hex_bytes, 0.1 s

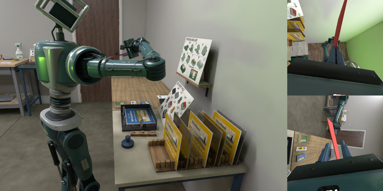R -126 134 1174, -59 30 75, -34 -93 10, 33. L -236 208 1369, 71 -33 -62, -34 -93 11, 2. Base. Camera 651, 1 34 94, 100 -4 0

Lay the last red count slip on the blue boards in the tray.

7F67DC8AD80C806806C45800800800800800800FFB800800800
